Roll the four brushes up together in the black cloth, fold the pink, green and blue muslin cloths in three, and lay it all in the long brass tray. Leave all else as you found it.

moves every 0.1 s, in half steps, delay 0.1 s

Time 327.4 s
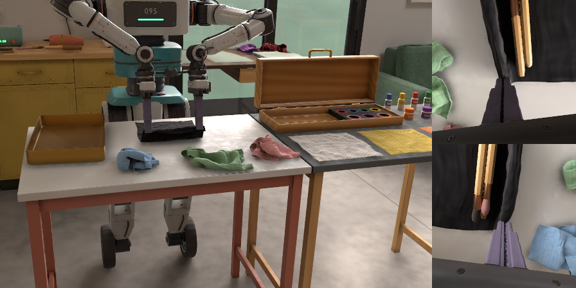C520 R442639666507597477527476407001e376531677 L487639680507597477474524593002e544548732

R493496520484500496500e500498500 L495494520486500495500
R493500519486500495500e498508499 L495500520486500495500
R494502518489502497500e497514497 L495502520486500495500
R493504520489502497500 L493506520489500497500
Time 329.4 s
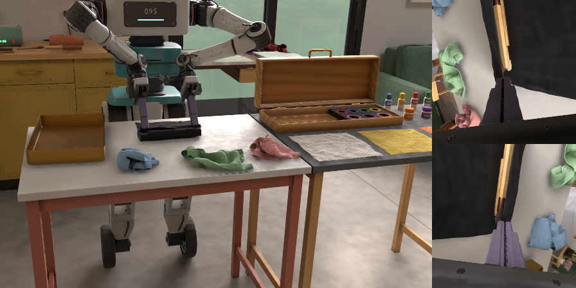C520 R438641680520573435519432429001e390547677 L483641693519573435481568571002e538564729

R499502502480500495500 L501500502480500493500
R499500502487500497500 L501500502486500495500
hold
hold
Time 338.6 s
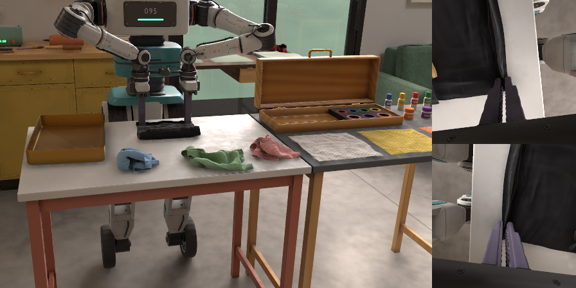C520 R430650718500600500526500403002e378548675 L474650730500600500474500597002e547564738

R500504494 L503504495
hold
R499504498500500500497
R499504498 L503504497499500498497
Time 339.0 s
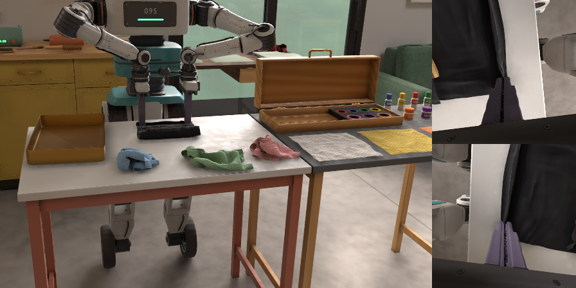C520 R430650718500600500526500404002e378548675 L474650730500600500474500597002e547563738

hold
hold
R499502498 L502502499
R500494494 L503494495
R502486491e498480501 L504484493
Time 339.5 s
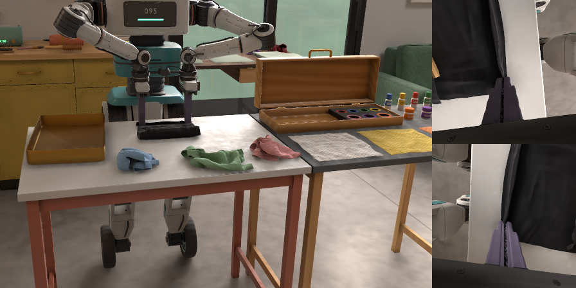C520 R430650718500600500526500404002e378548675 L474650730500600500474500597002e547563737

R503474489 L504472491
R503464487 L505466488
R502460485 L504462484e505468497
R504460482 L504460484
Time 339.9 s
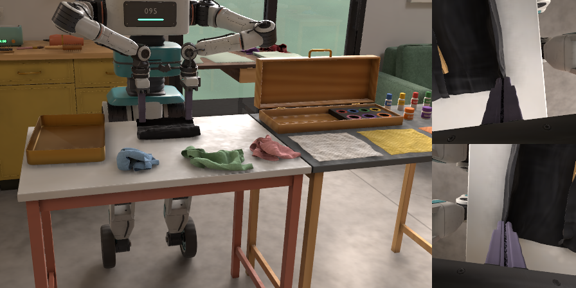C520 R431642714501600500526500404002e375541675 L475642727500600500474500597002e548558737

R503458481 L503456481
R503454479 L505454478
R504454476 L504456476
R503458472 L505458474
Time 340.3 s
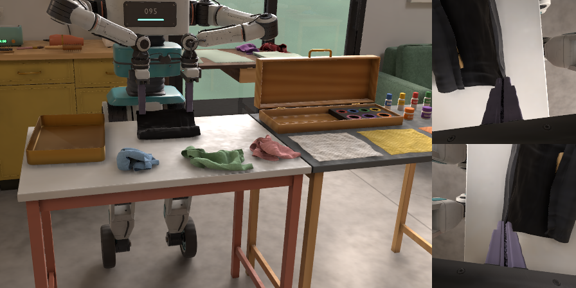C520 R431632710501600500526500404002e371535676 L476632722500600500474500597002e548551737

R504462468 L506462469
R505464465 L507464465
R506466461 L508466461
R509468456 L510468458
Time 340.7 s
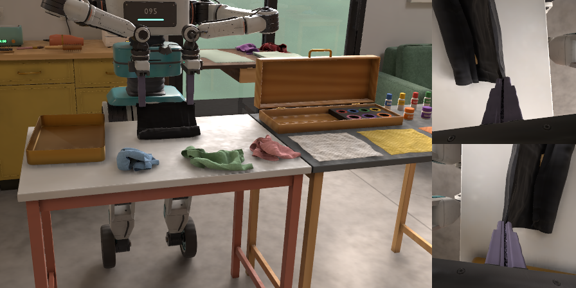C520 R433624702501600500526500404002e366531677 L477624714500600500474500597002e548547737

R509474456e491482505 L510472458
R510478458 L510478458
R508484461 L510486460
R506490461 L509490463
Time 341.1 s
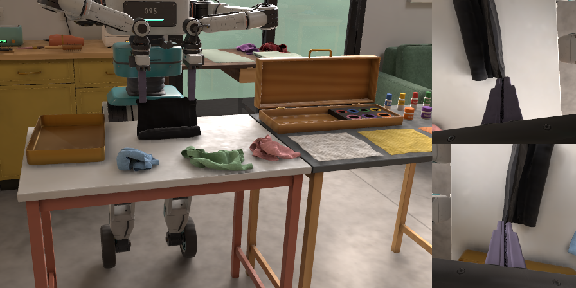C520 R435619693500600500526500404002e365528678 L479619705500600500474500597002e547544736

R507492463 L509492463
R507492465 L509492464e492490492
R507494465 L509494464
R507496465 L510494466500498500500
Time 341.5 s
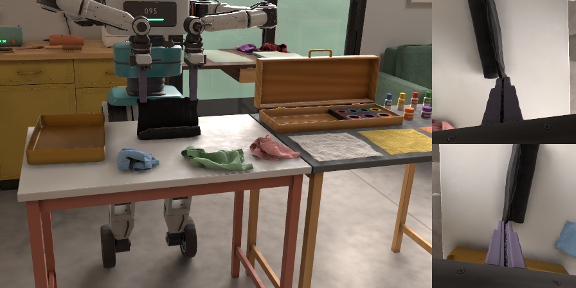C520 R436617686500600500526500403002e364529678 L481617698500600500474500597002e546543734

R508496467 L508496467
R508498469 L509498471
R505498480 L506500482
hold
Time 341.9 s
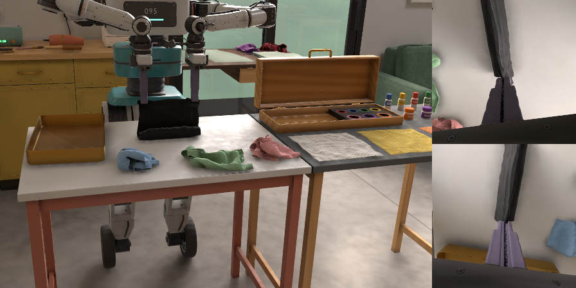C520 R438617679500600501526500403002e365529677 L482617691500600500473500596002e545543733

hold
hold
hold
hold
R500492494 L502492493
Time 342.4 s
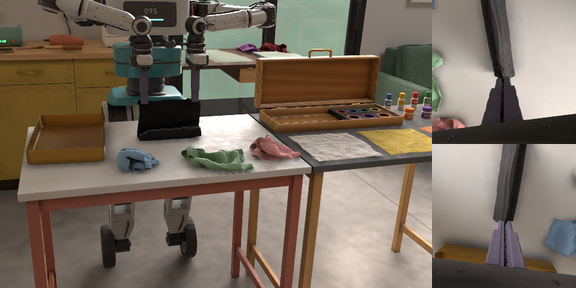C520 R438617679500600500526500403002e365529677 L482617691500600500473500596002e545543733

R503484487 L505484486
R504484484 L506484484
R506490482 L506490484
R505496480 L506496482
